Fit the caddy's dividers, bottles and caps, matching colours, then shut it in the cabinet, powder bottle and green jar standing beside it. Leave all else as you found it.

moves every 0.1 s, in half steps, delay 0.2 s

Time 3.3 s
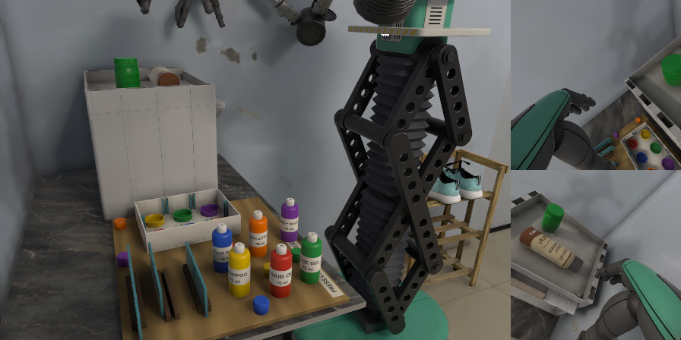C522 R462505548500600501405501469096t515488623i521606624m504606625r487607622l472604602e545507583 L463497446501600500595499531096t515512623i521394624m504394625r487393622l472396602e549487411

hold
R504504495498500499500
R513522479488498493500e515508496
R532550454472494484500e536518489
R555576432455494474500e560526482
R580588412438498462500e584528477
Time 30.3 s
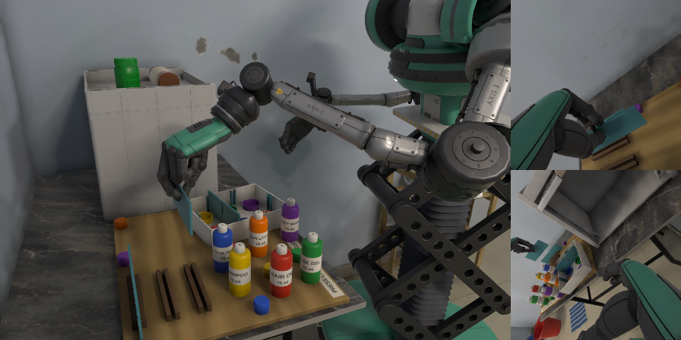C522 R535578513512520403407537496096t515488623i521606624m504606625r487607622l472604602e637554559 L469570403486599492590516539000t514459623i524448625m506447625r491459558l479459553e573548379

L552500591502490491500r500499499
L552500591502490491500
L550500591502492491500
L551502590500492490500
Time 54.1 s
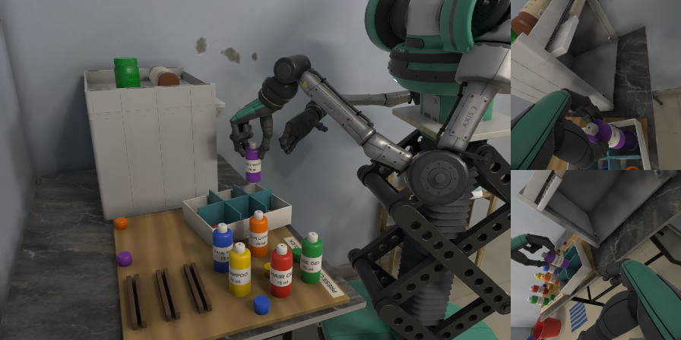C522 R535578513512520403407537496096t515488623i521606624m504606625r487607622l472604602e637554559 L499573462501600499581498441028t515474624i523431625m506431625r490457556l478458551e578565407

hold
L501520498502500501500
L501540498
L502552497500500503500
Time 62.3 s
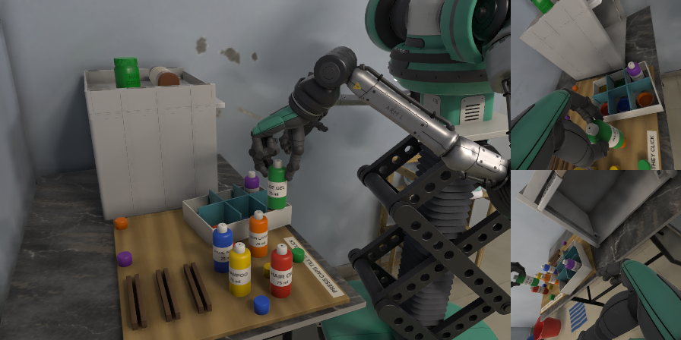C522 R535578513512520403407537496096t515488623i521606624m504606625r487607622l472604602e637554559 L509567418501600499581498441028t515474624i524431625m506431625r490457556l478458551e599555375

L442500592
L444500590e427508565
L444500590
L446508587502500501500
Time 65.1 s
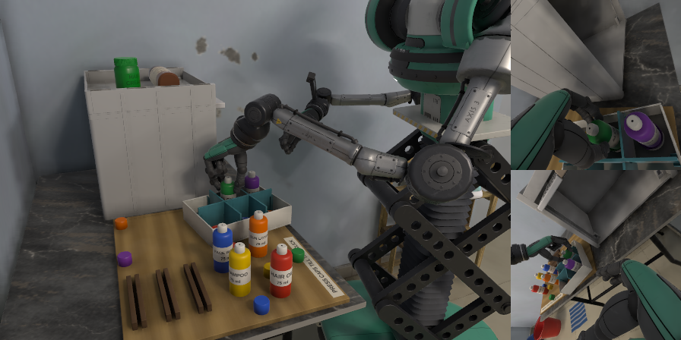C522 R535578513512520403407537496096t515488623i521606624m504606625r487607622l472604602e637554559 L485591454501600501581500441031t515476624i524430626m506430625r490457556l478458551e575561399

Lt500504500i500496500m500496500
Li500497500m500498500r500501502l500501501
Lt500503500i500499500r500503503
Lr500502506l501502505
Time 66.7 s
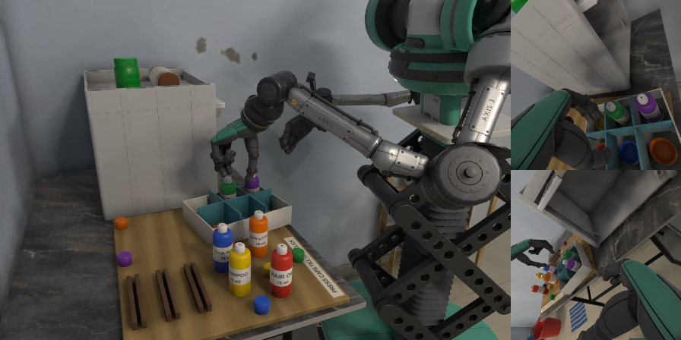C522 R535578513512520403407537496096t515488623i521606624m504606625r487607622l472604602e637554559 L492578439501600501581499441045t515483624i524423626m506423625r490459566l479460559e580558388

L531500418e550486462
L525500436497500500500e539488471
L516498462
L507500483
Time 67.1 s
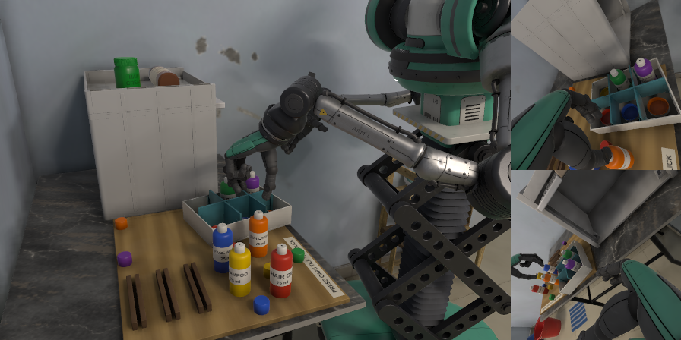C522 R535578513512520403407537496096t515488623i521606624m504606625r487607622l472604602e637554559 L500578420501600501581499441045t515483624i524423626m506423625r490459566l478460559e592555377

hold
hold
hold
L500518500
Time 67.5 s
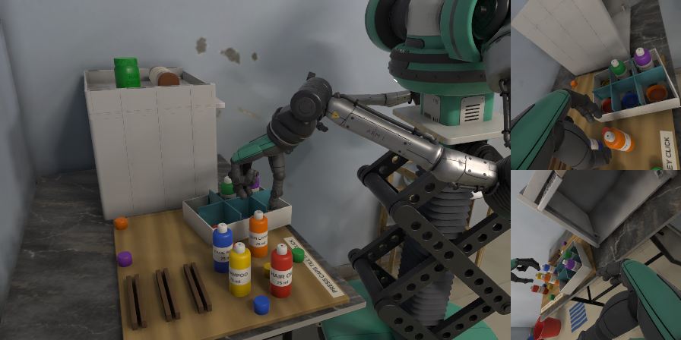C522 R535578513512520403407537496096t515488623i521606624m504606625r487607622l472604602e637554559 L502578414501600499581499441045t515483624i524423626m506423625r490459566l478460559e596554375

L500536500
L500546500
L500546500
L500544500
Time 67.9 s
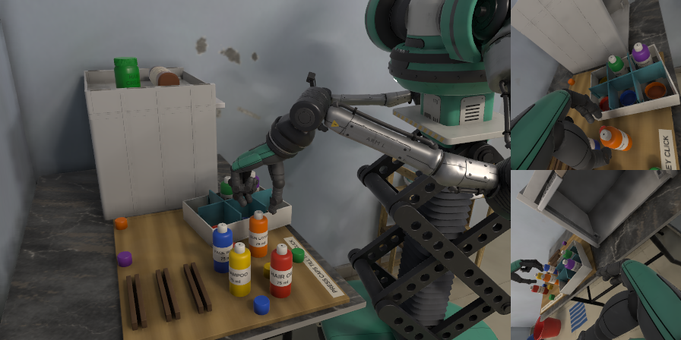C522 R535578513512520403407537496096t515488623i521606624m504606625r487607622l472604602e637554559 L502583414501600500581499441045t515483624i524423626m506423625r490459566l478460559e597554375

L500536500
L500522500
hold
hold
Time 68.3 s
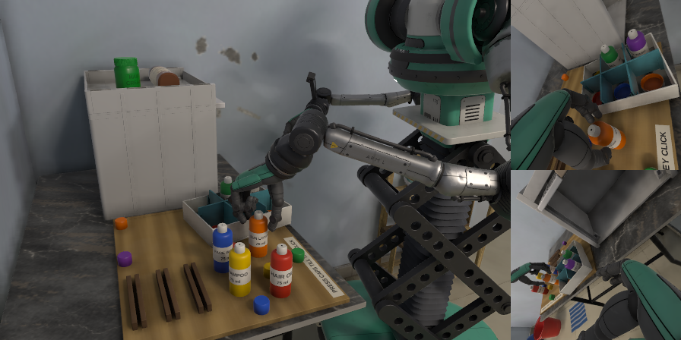C522 R535578513512520403407537496096t515488623i521606624m504606625r487607622l472604602e637554559 L502592414501600500581499441045t515483624i524423626m506423625r490459566l478460559e599556377

Lt500497500i500504500m500503500
Lt500491500i500509500m500509500
Lt500494500i500506500m500506500
Lt500493499i499503499m500503499r500500499
Lt501487497i499506498m500505498r500500497l500500498
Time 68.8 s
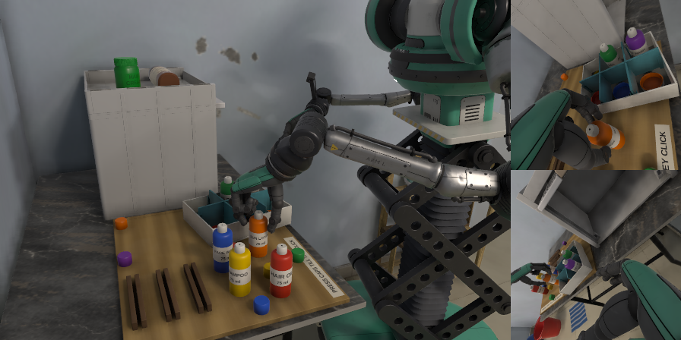C522 R535578513512520403407537496096t515488623i521606624m504606625r487607622l472604602e637554559 L502592414501600499581499441038t515480624i524428626m506426625r490459566l478460559e599556377

Lt502479495i499510498m500509497
Li499511498m500510497r500500497l501499497
Li499512497r500500497
Lt501481495m499510497r500500497l501499498
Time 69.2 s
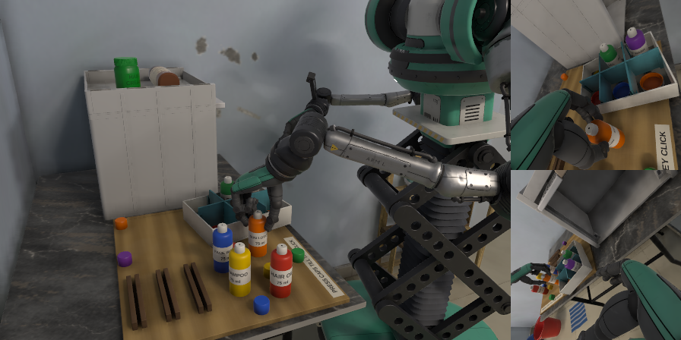C522 R535578513512520403407537496096t515488623i521606624m504606625r487607622l472604602e637554559 L502592414501600499581499441029t515474624i524431625m506430625r490459564l478460558e599556377

Lr500500497l500500498
Lr500500497l500500498
L500496500
L500478500t502480494r500499497l500499498
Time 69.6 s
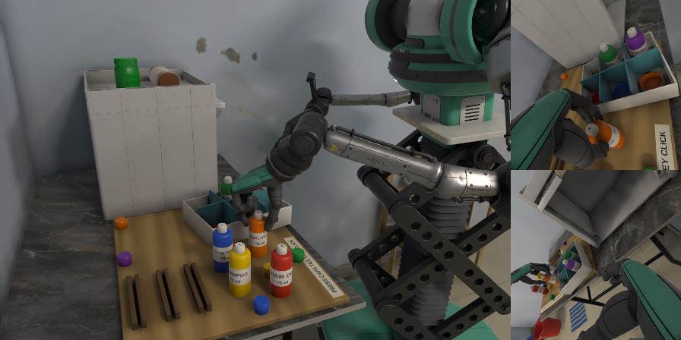C522 R535578513512520403407537496096t515488623i521606624m504606625r487607622l472604602e637554559 L502592414501600499581499441028t515474624i524432625m506431625r490459560l479459555e599556377

L500454500
L500428503
L503414510r499499499l500500499
L509426539501494498500
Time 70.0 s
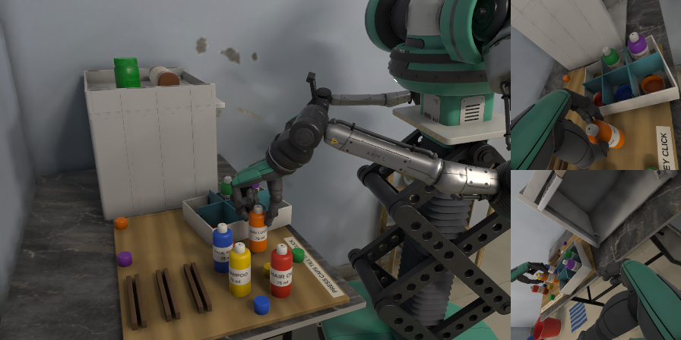C522 R535578513512520403407537496096t515488623i521606624m504606625r487607622l472604602e637554559 L502588414501600499581499441028t515474624i524432625m506431625r490459557l478459552e598555376

L515450568501490498500
L519474589500486500500e478522536
L520490597500486500500
L522498598500486500500
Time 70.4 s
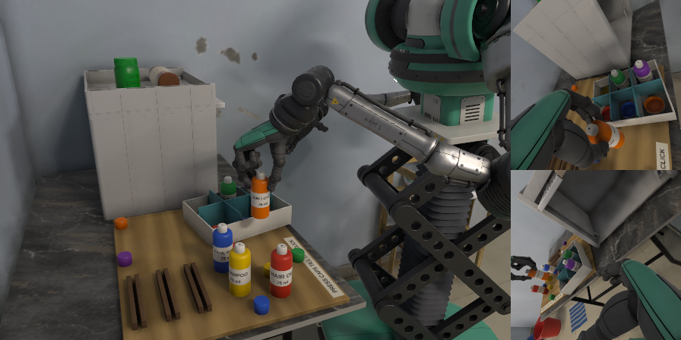C522 R535578513512520403407537496096t515488623i521606624m504606625r487607622l472604602e637554559 L503573422501600500583499444028t515474624i524432625m506431625r490458556l478459551e593554376

L520500591500486500500
L515508568500490500500
L508516540
L505512516501498498500
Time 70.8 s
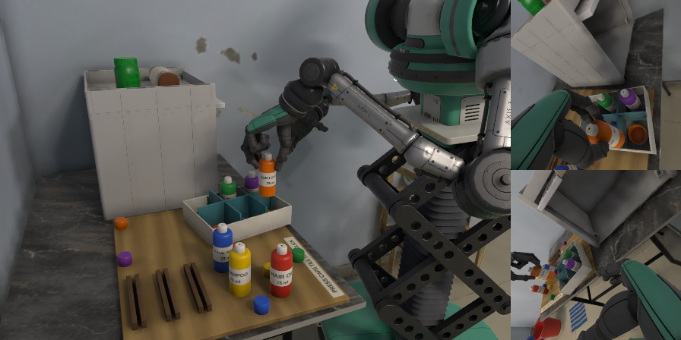C522 R535578513512520403407537496096t515488623i521606624m504606625r487607622l472604602e637554559 L507572442501600499589499454028t515474624i524432625m506431625r490458556l478459551e589560386

L502504504
L500500500
hold
L500502500
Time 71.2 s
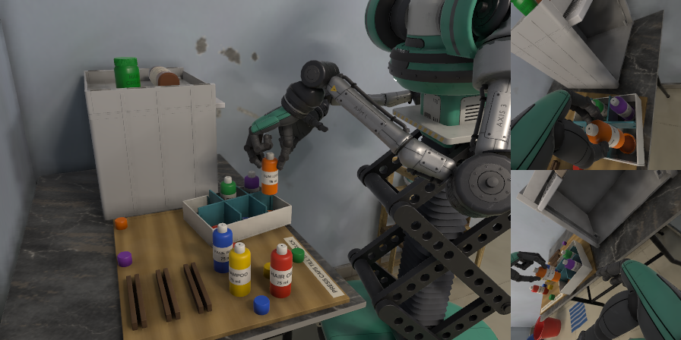C522 R535578513512520403407537496096t515488623i521606624m504606625r487607622l472604602e637554559 L508574447502600500590498456028t515474624i524432625m506431625r490458556l478459551e588561389

L501518498499500502500
L502538497
L504552498499500502500
L503554500
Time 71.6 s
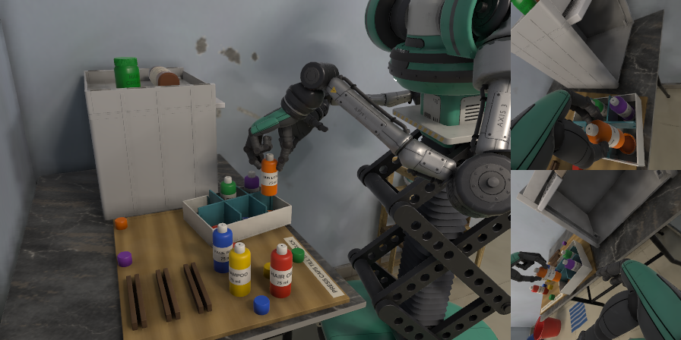C522 R535578513512520403407537496096t515488623i521606624m504606625r487607622l472604602e637554559 L508576447501600499590499456028t515474624i524432625m506431625r490458556l478459551e589562389

L500544500
L500534500
L500526500
L501524498
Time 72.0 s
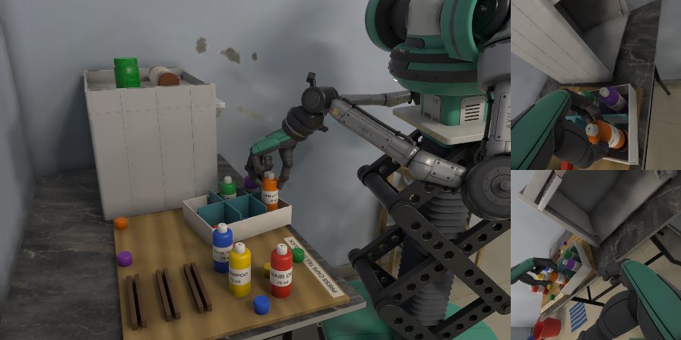C522 R535578513512520403407537496096t515488623i521606624m504606625r487607622l472604602e637554559 L509586447501600499590499456028t515474624i524432625m506431625r490458556l478459551e594563388

L501516498
hold
hold
Lt501490498i499505499m500505499
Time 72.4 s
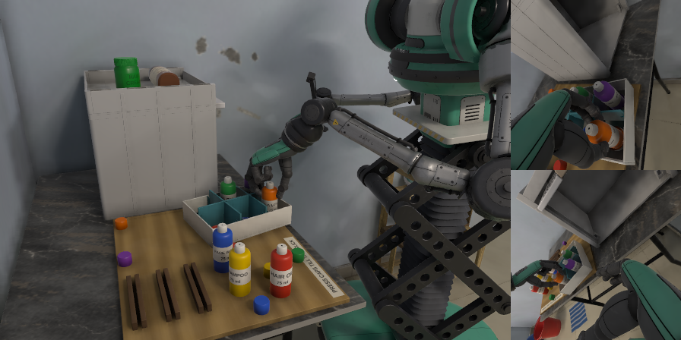C522 R535578513512520403407537496096t515488623i521606624m504606625r487607622l472604602e637554559 L509591447501600499590499456028t515474624i524432625m506431625r490458556l478459551e596563388

Lt500501500i500501500m500501500
Li500499500m500499500
L500502500t500501500i500498500m500498500
Lt500501500i500498500m500498500
Lt500502500i500497500m500497500
Lt500504500i500497500m500497500
Lm500498500r500500501l500500501
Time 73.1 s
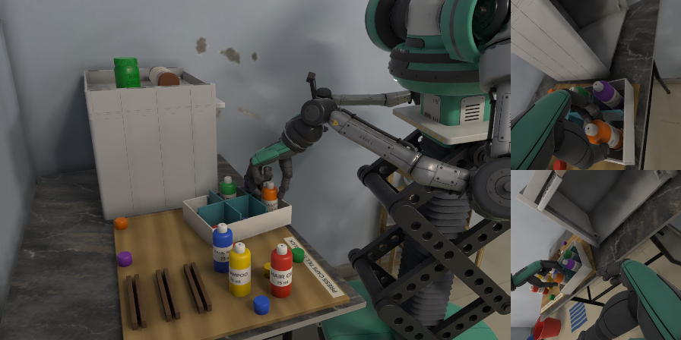C522 R535578513512520403407537496096t515488623i521606624m504606625r487607622l472604602e637554559 L509591447501600499590499456033t515477624i524429625m506428625r490458556l478459551e596563388

Lr500500503
Li500499500r500501503l501502505
Lr500501507l501501504
Lm500499500
L500488500r500501504l500500502
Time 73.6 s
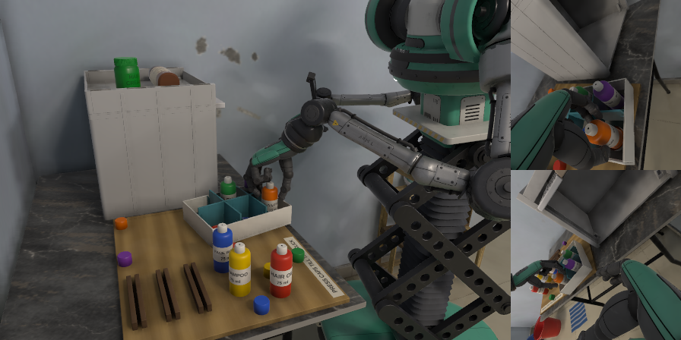C522 R535578513512520403407537496096t515488623i521606624m504606625r487607622l472604602e637554559 L509591447501600499590499456040t514481624i524426625m506426625r490459560l478460555e596563388

L500468500i499500500r500500502
L496448492t501503500i499497500m500497500r500500502l500500502
L488434479
L476444458t500502500
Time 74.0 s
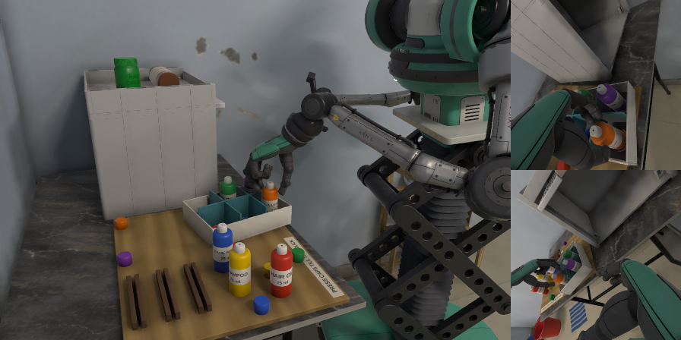C522 R535578513512520403407537496096t515488623i521606624m504606625r487607622l472604602e637554559 L509587447501600499590499456040t515481624i524426625m506425625r490460565l478460557e595563388

L464472431l501501501
L456494415501500498500
L454498411
L454498411
